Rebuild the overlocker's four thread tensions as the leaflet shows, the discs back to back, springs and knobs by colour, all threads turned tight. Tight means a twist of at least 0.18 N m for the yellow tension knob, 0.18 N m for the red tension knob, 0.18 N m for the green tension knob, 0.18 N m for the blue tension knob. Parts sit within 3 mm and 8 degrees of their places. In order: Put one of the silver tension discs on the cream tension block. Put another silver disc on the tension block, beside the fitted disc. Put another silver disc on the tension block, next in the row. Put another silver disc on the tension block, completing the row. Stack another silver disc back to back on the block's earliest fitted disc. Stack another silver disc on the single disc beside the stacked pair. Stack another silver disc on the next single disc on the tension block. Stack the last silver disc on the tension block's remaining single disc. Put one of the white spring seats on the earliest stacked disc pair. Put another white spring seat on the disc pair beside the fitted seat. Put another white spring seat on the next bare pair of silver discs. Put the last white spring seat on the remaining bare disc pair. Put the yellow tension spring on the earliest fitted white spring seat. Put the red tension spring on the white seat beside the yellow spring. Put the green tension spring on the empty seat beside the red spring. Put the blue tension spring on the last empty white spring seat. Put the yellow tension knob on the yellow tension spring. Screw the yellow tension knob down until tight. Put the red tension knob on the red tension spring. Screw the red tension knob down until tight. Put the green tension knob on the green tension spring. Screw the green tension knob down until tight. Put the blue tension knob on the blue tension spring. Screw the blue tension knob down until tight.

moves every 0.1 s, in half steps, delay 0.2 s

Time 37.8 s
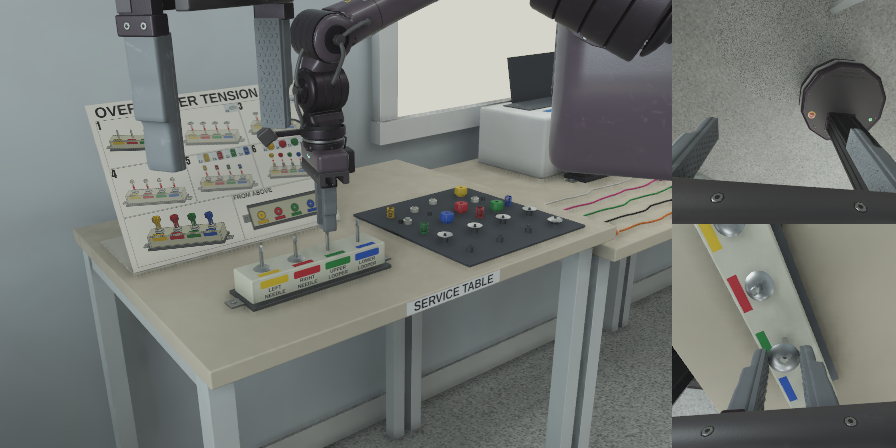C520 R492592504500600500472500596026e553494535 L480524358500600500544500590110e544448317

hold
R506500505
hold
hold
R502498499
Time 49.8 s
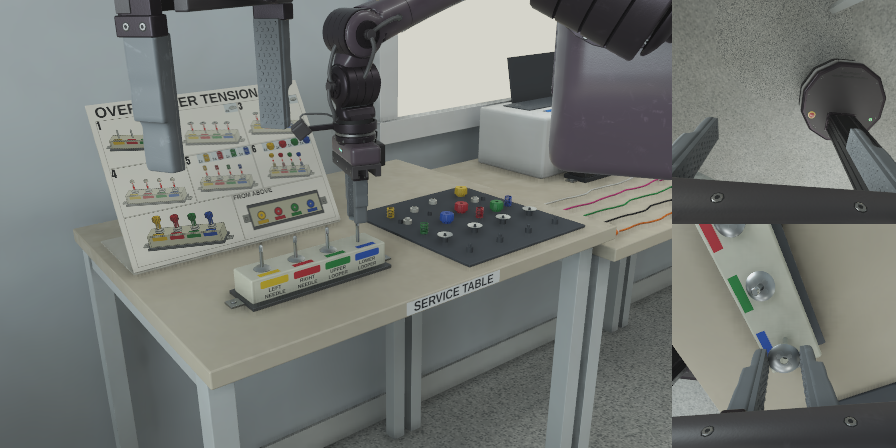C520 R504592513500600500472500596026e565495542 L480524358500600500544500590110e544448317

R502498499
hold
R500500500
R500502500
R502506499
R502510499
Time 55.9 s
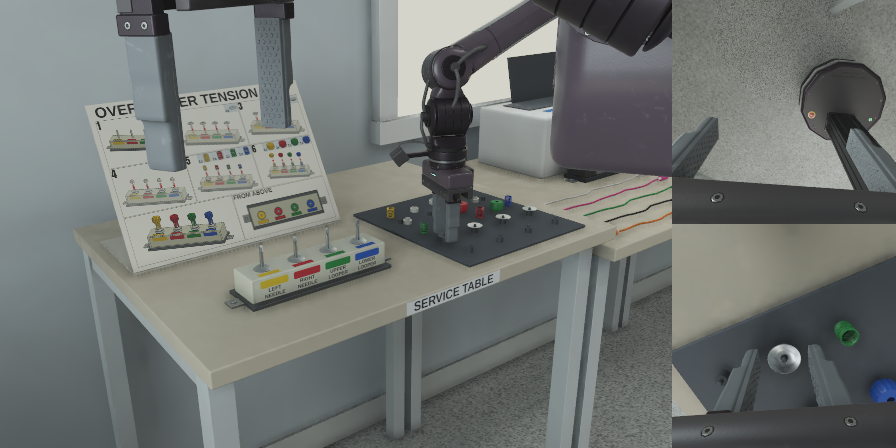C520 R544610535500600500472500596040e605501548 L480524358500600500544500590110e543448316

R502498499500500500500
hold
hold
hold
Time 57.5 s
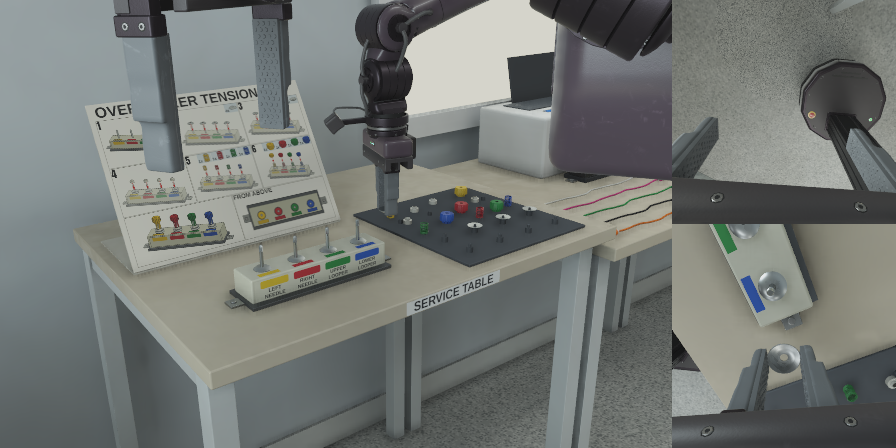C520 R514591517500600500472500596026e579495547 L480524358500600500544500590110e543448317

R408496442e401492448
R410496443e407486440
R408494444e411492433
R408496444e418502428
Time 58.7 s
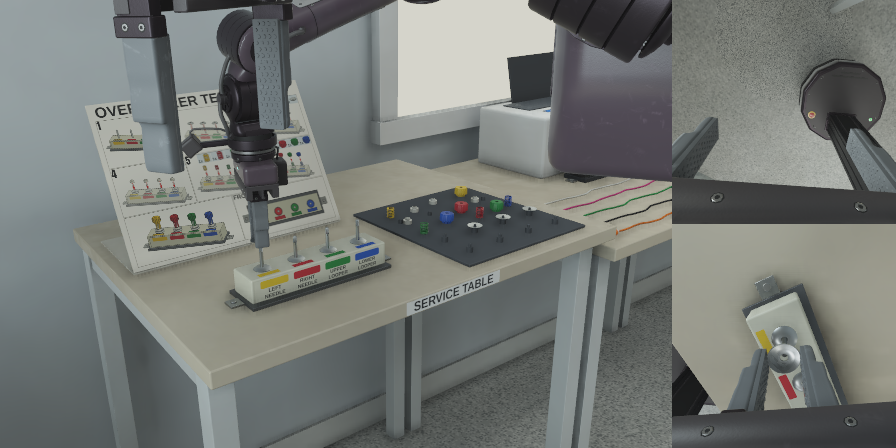C520 R467592488500600500472500596026e532495513 L480524358500600500544500590110e544448317

hold
R504500501
R505502503
R505504503
R502506501
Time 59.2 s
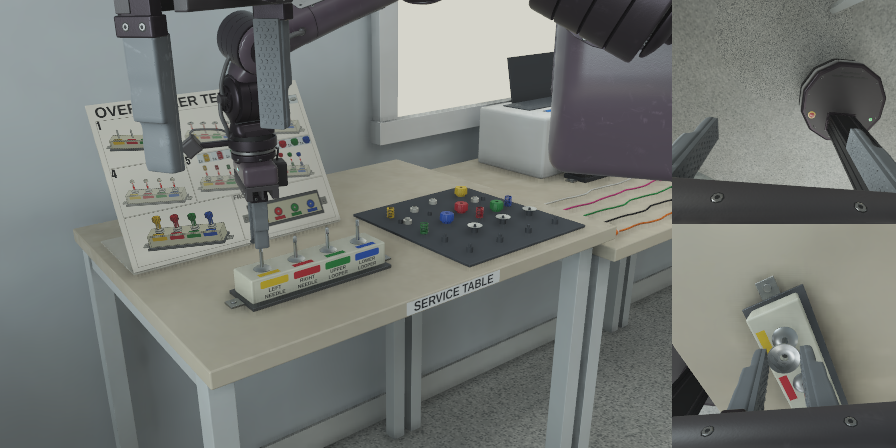C520 R467592488500600500472500596026e532496513 L480524358500600500544500590110e544448317

R502510501
R504510501
R502508501
R502508501
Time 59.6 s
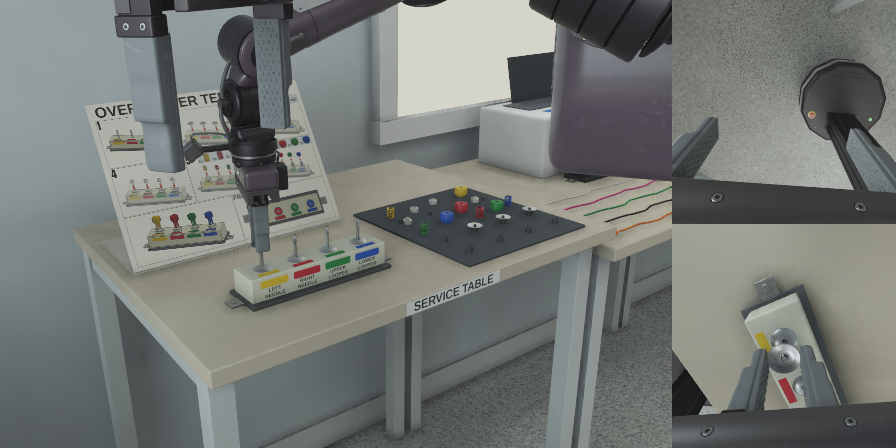C520 R467594488500600500472500596026e532497512 L480524358500600500544500590110e544448317

R504506501
hold
hold
hold
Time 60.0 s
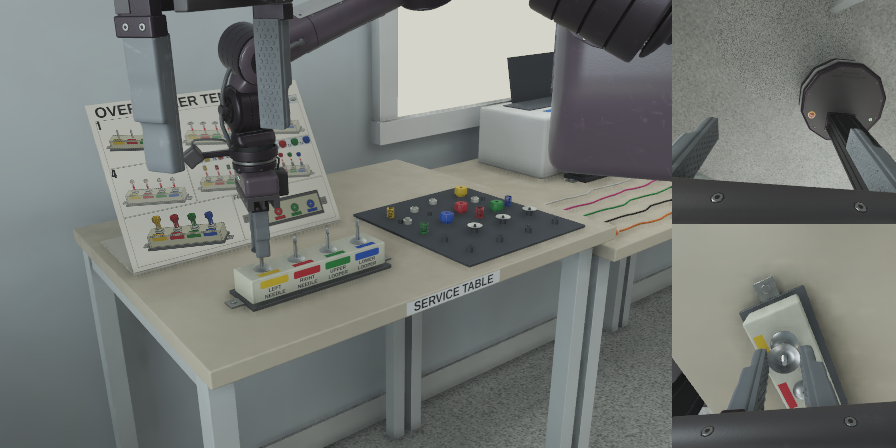C520 R467595488500600500472500596026e531498512 L480524358500600500544500590110e544448317

R505500503
hold
R505500503
hold
R502500501
hold
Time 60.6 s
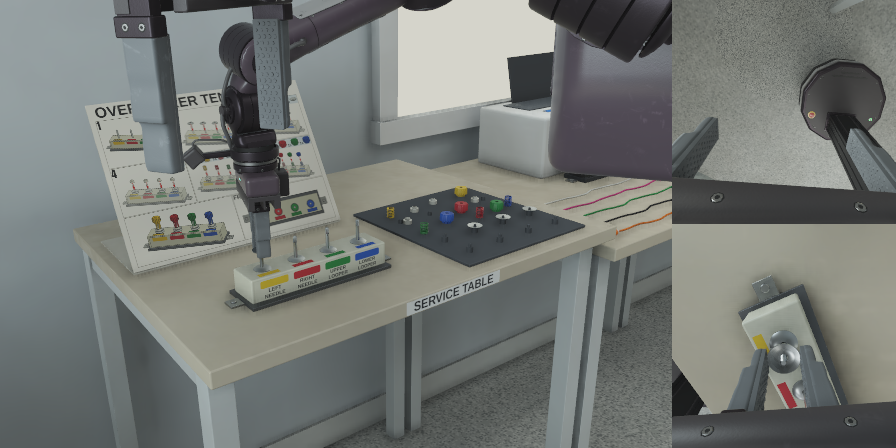C520 R467596488500600500472500596026e532498513 L480524358500600500544500590110e544448317

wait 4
R504498501
hold
hold
hold
R505502503
R505508503
R505510503
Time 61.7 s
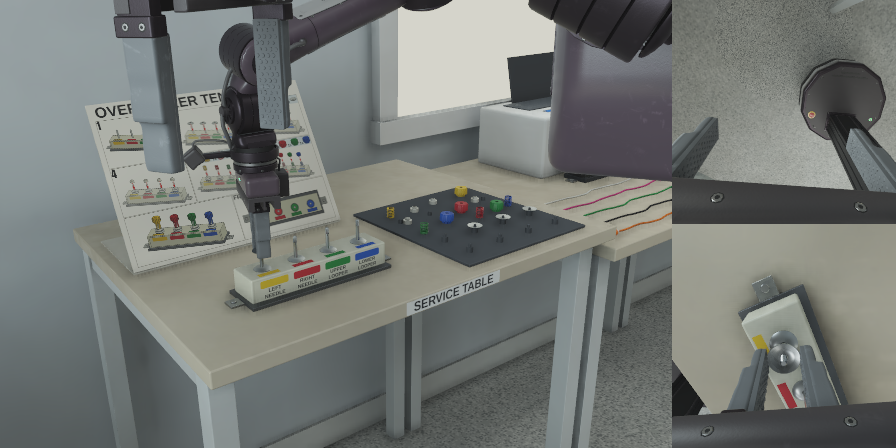C520 R467596488500600500472500596026e532498513 L480524358500600500544500590110e544448317

R504510501
R504512501
R504512501
R504510501
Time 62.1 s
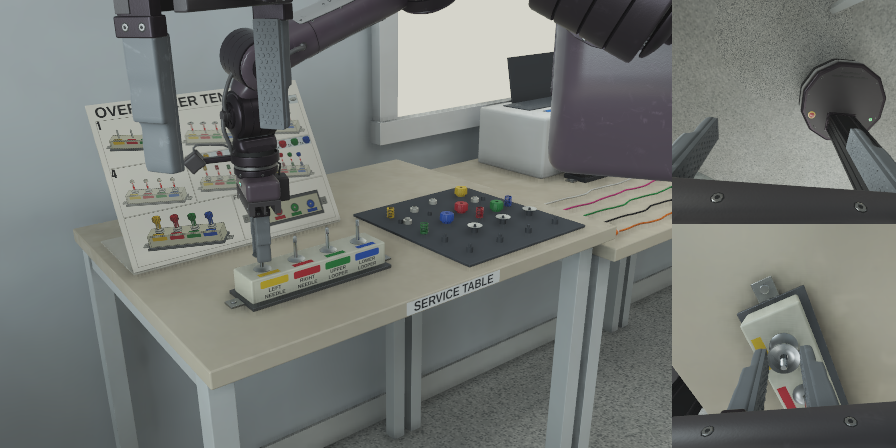C520 R467598488500600500472500596026e531499512 L480524358500600500544500590110e544448317

R504510501
R504508501
R502504501
hold
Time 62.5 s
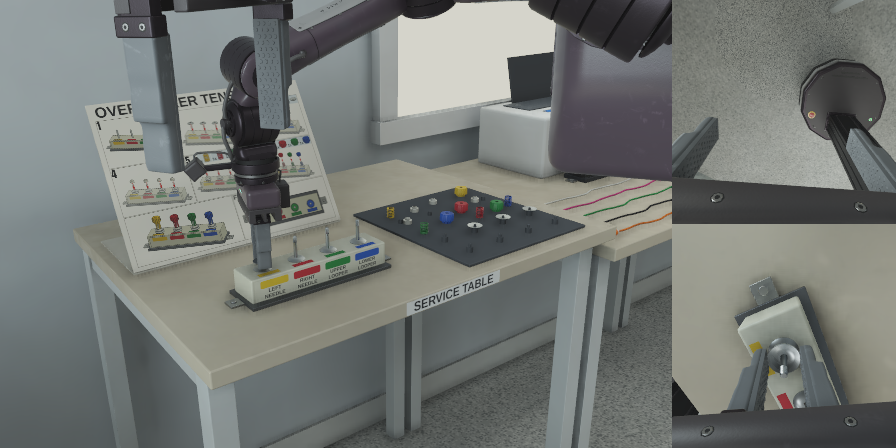C520 R467600488500600500472500596026e531501512 L480524358500600500544500590110e544448317

hold
R504498501
hold
R504498501500500500514
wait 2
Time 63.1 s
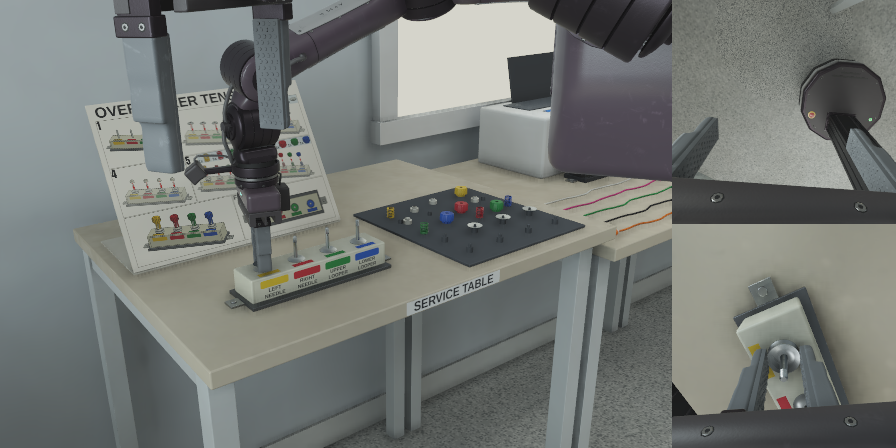C520 R467601488500600500472500596026e531501512 L480524358500600500544500590110e544448317

hold
R502498501
hold
R502496501
R502478501
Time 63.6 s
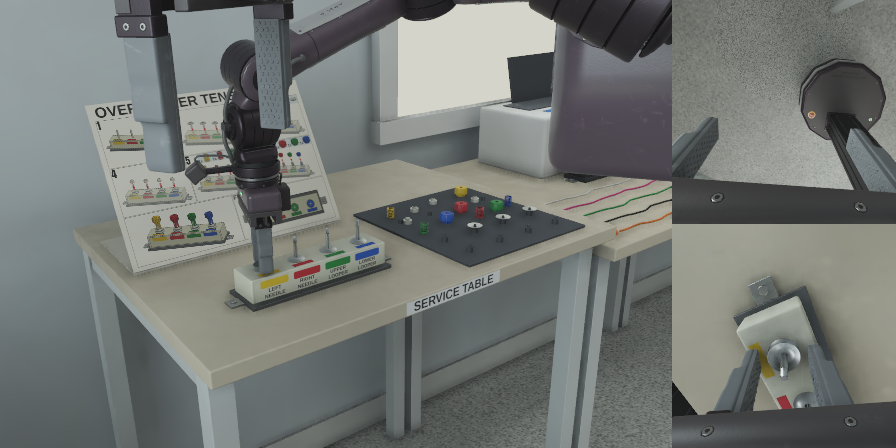C520 R467601488500600500472500596040e531501512 L480524358500600500544500590110e544448317

R507458502
R524446512
R545446526e532462545
R569464542e550470562
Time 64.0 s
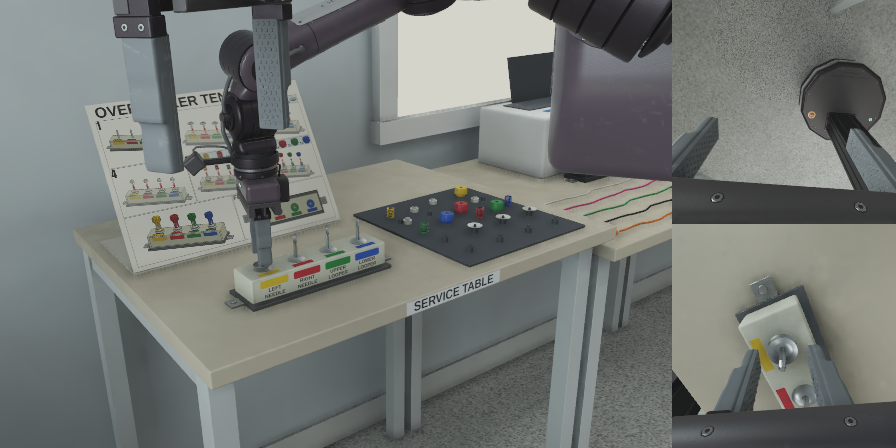C520 R467597488500600500472500596040e532499513 L480524358500600500544500590110e544448317

R587488553e562484569
R592500558
R592500558
R594500555
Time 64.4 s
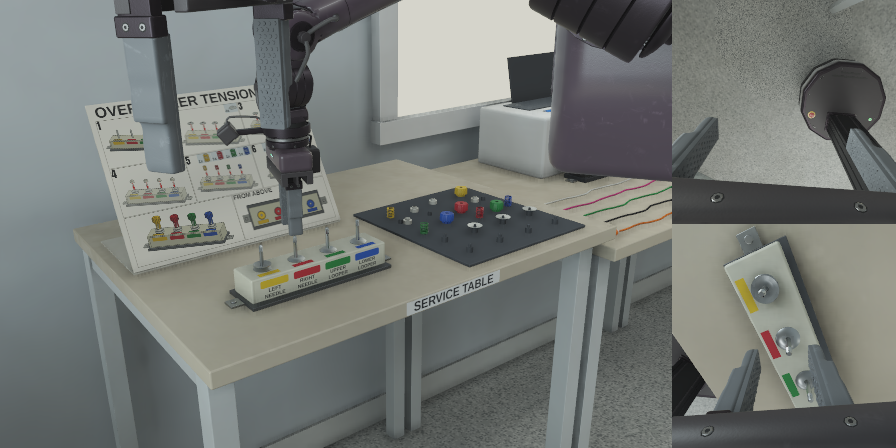C520 R481589497500600500472500596040e543492527 L480524358500600500544500590110e544448316

R593500554
R592502556e585494541
R592504558
R592508556
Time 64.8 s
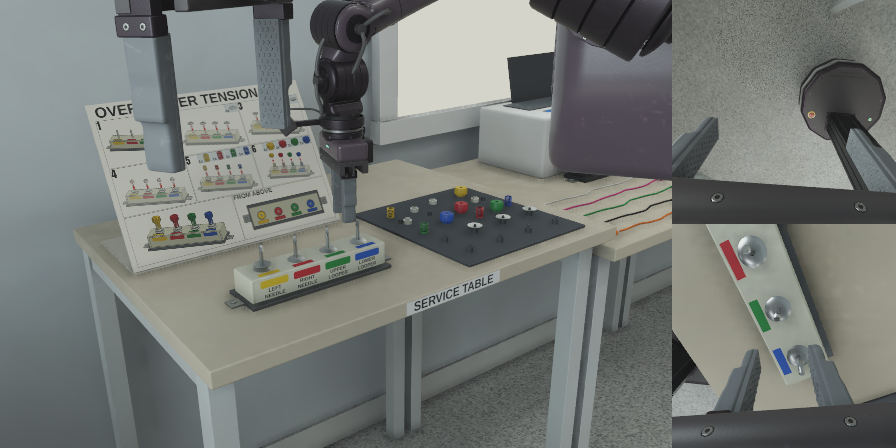C520 R501589509500600500472500596040e562492540 L480524358500600500544500590110e544448316

R592514556
R592520556
R591522554e597512509
R589522553e594512501
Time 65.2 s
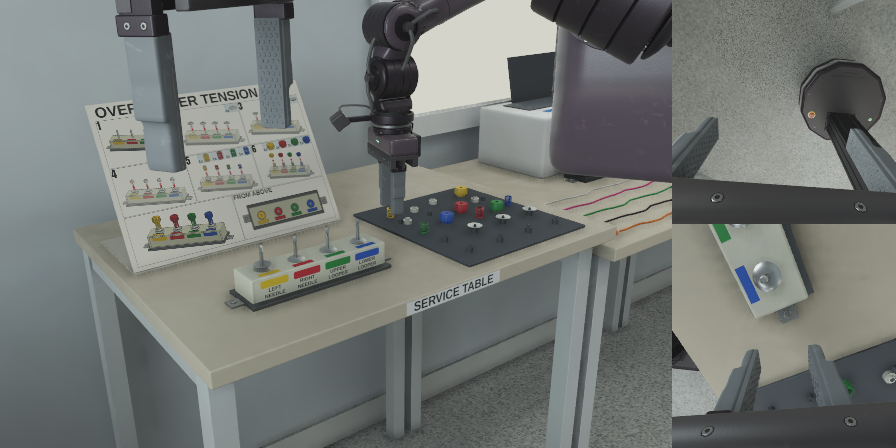C520 R521591522500600500472500596040e584493547 L480524358500600500544500590110e544448317

R589524553e592518493
R589526553e597522488
R586524551e590522479
R576526544e571518479
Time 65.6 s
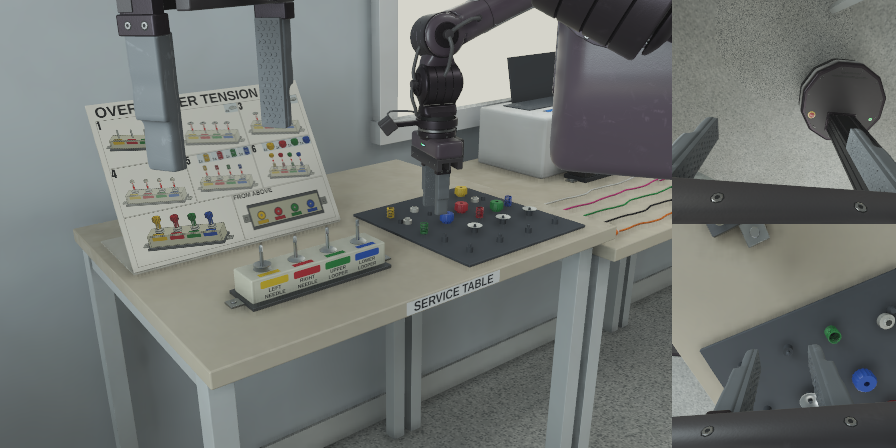C520 R541597534500600500472500596040e607496548 L480524358500600500544500590110e543448317

R558526535
R535524521
R517520509
R507510504
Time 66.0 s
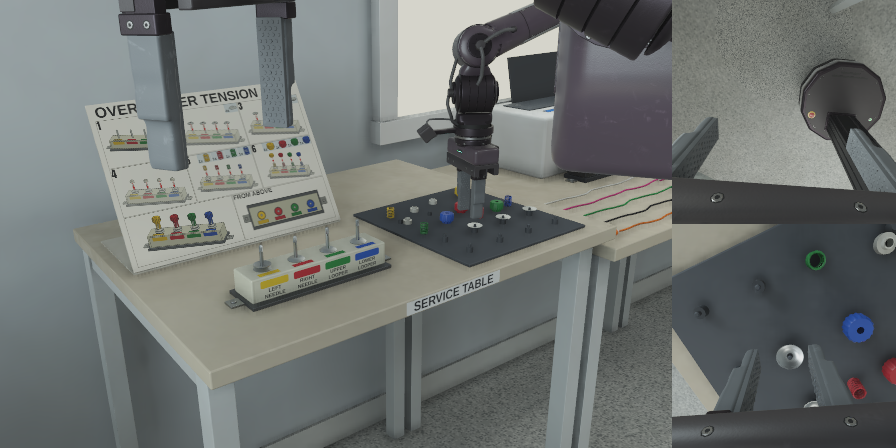C520 R557603544500600500472500596040e623500543 L480524358500600500544500590110e543448317

hold
hold
R501498498
hold
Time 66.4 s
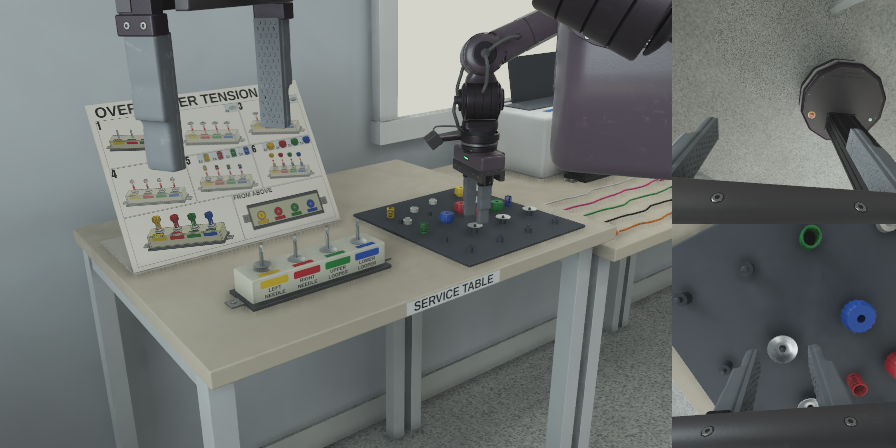C520 R560606546500600500472500596040e624501543 L480524358500600500544500590110e543448317

hold
R499498496
hold
R499500496
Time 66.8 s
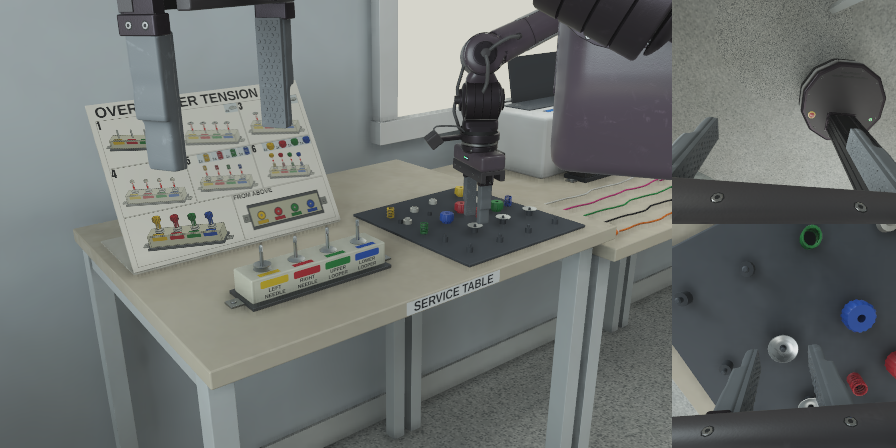C520 R560606546500600500472500596040e624501543 L480524358500600500544500590110e543448317

hold
hold
R502498499
R502504499
R502516499
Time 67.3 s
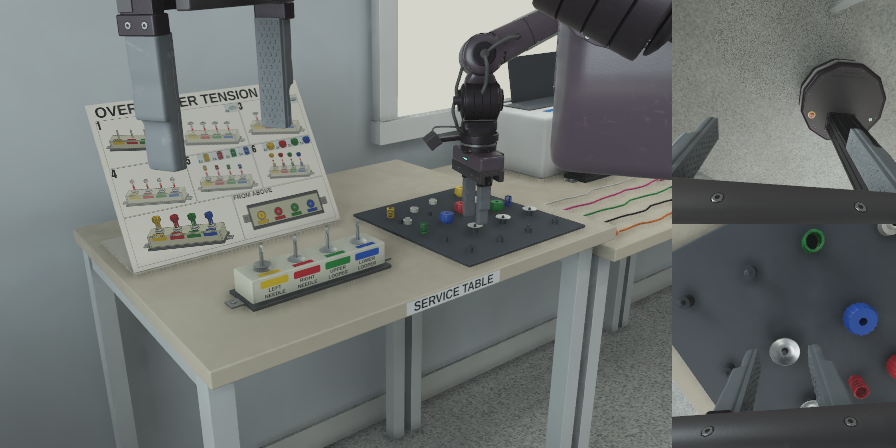C520 R559606545500600500472500596040e624501543 L480524358500600500544500590110e543448317

R502520499
R500514500
R501508498
hold
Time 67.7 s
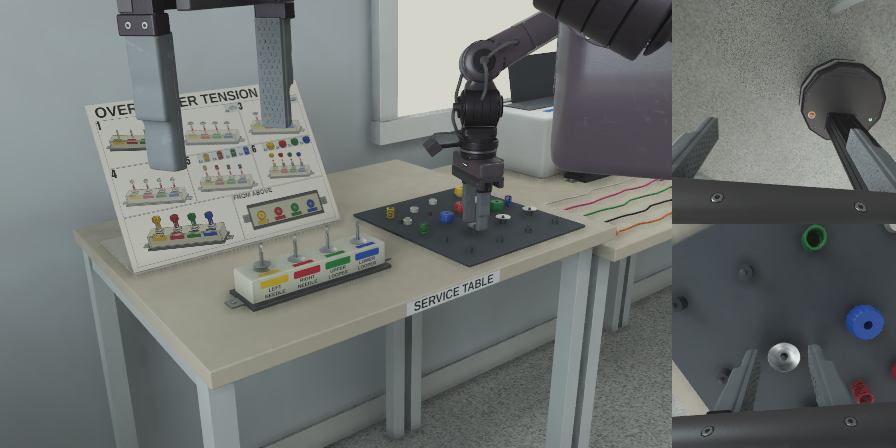C520 R559609545500600500472500596040e622501544 L480524358500600500544500590110e543448317

hold
hold
hold
R500498500500500500460
hold
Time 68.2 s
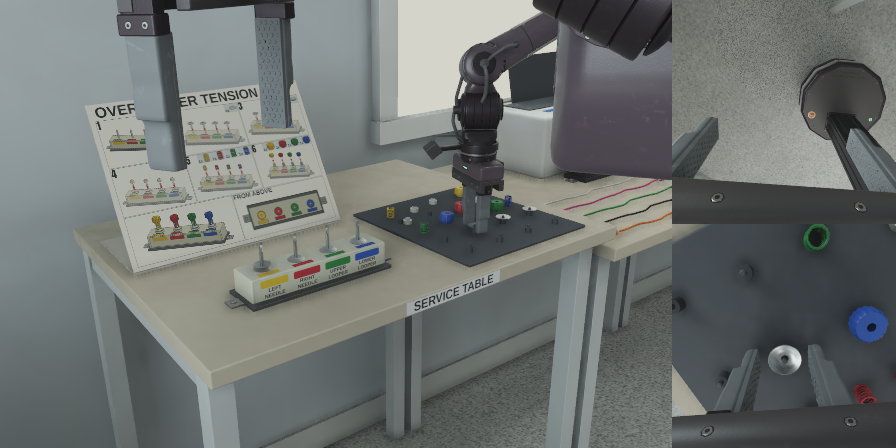C520 R559610545500600500472500596040e622501544 L480524358500600500544500590110e543448317

hold
hold
hold
hold
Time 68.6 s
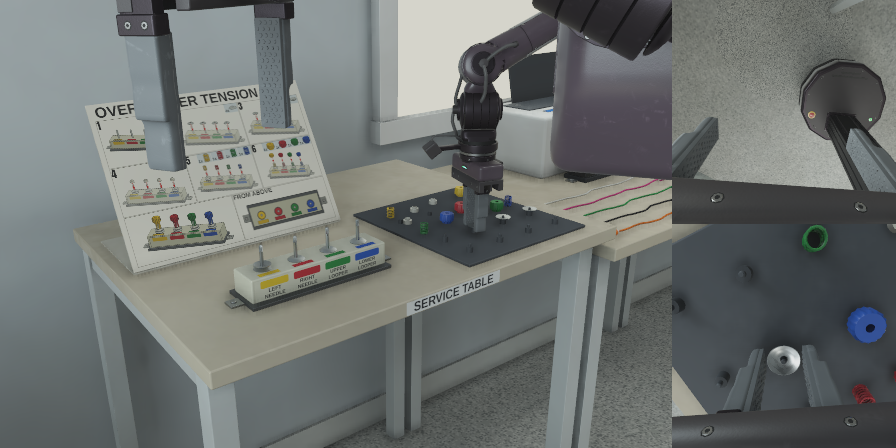C520 R559610545500600500472500596027e622501544 L480524358500600500544500590110e543448317

R502496499
R501480498
R496462495
R478452484
R455450470
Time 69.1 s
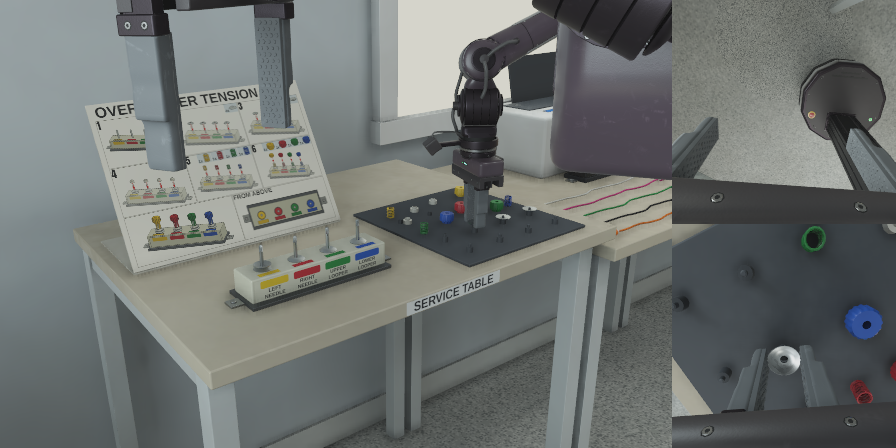C520 R559607545500600500472500596026e623501544 L480524358500600500544500590110e543448317

R433460457
R419472451
R415478446e406492520
R417478446e406496514
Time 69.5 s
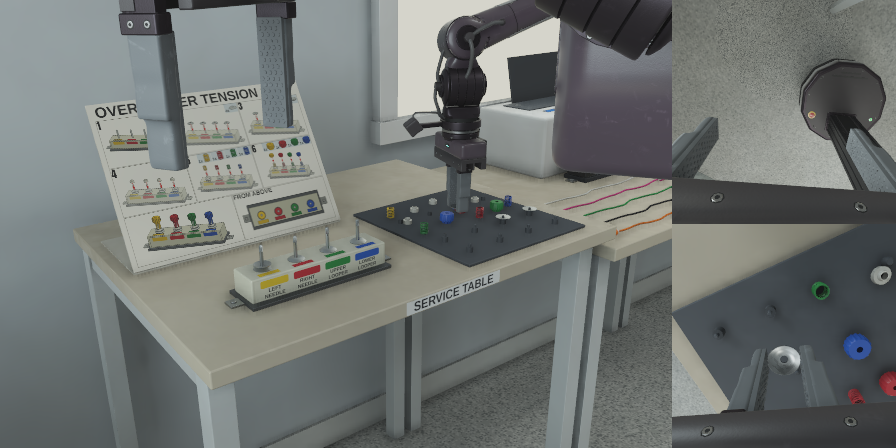C520 R547598538500600500472500596026e617499546 L480524358500600500544500590110e543448317

R419476447e406492505
R419478447
R417480447
R416482448
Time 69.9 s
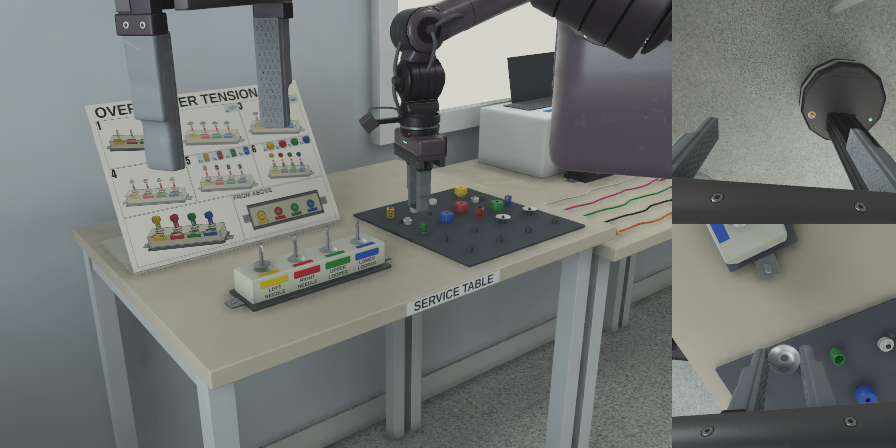C520 R529593527500600500472500596026e596497549 L480524358500600500544500590110e543448317

R416486448
R417490446e400482467
R417492446e403474460
R416494450e407486453
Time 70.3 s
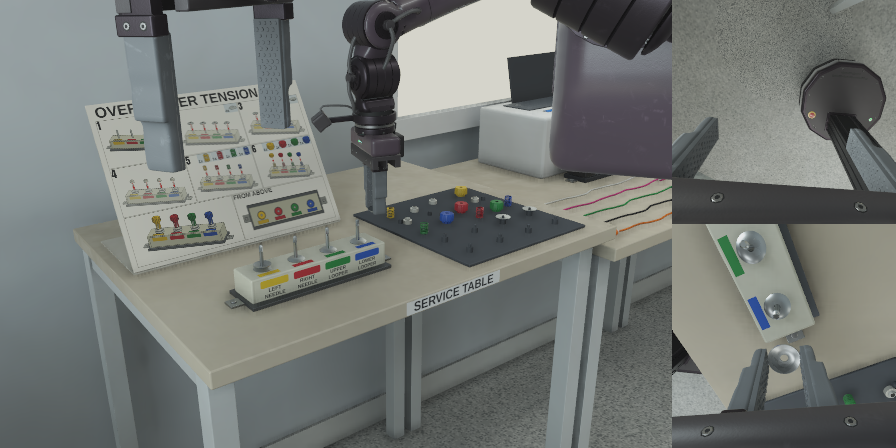C520 R509590515501600500472500596026e574496545 L480524358500600500544500590110e543448316

R416496448
R420498449
R430502456
R446508466
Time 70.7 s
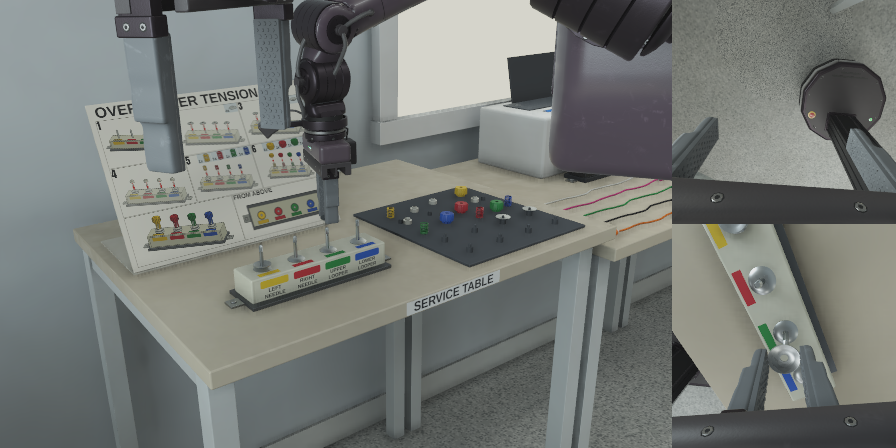C520 R490589503501600500472500596026e553493535 L480524358500600500544500590110e543448316

R467512481
R485514492
R498508499
R502502499
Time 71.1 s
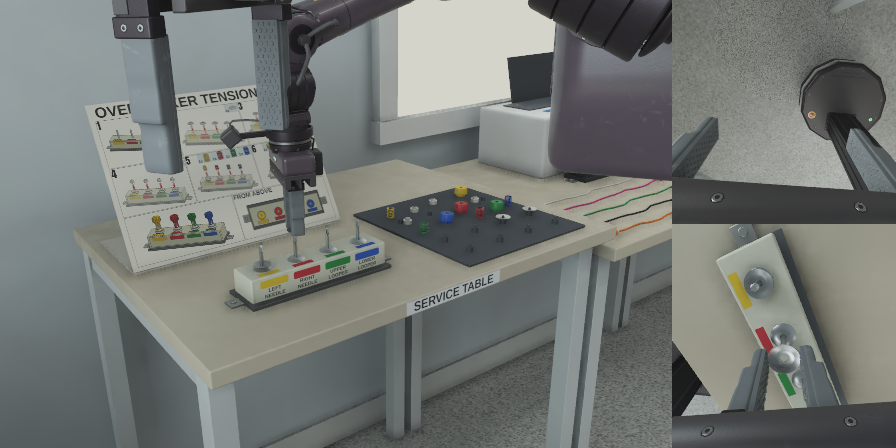C520 R479591496500600500472500596026e542495526 L480524358500600500544500590110e544448316

hold
hold
hold
hold
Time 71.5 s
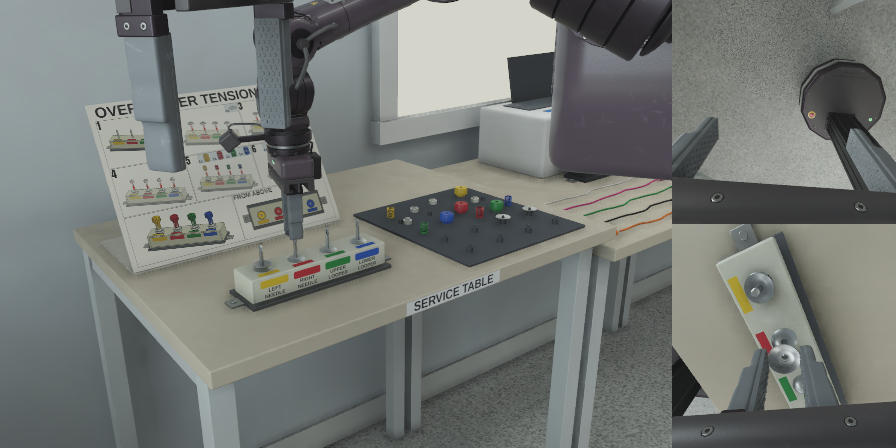C520 R479592496500600500472500596026e541496525 L480524358500600500544500590110e544448316

R505498503
R506498505
R506498505
hold
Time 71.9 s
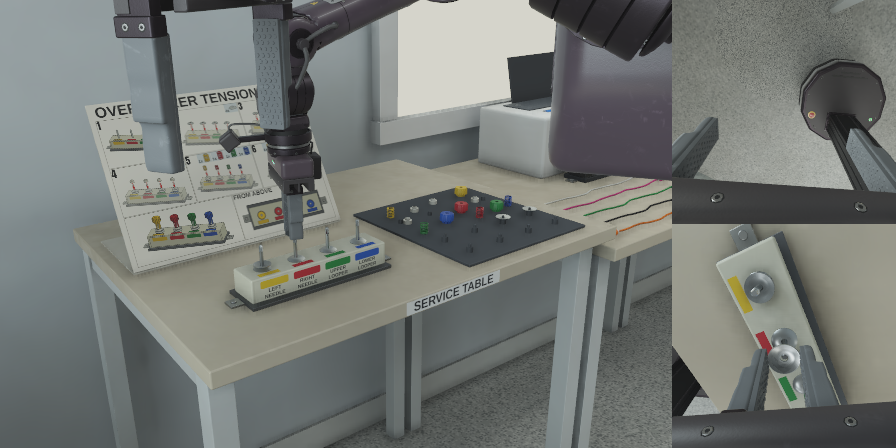C520 R479592496500600500472500596026e541496525 L480524358500600500544500590110e544448316

hold
hold
R502500499
R502502499
R500504500
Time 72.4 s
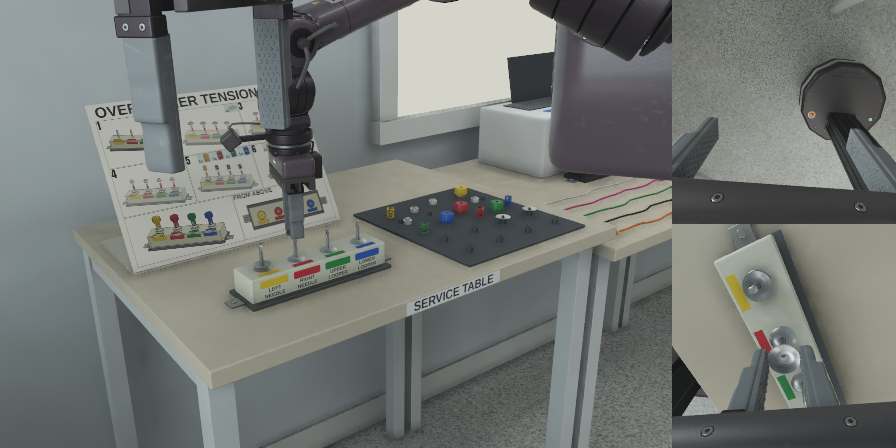C520 R479592496500600500472500596026e542496526 L480524358500600500544500590110e544448316

R500508500
R502510501
R502512501
R502508501
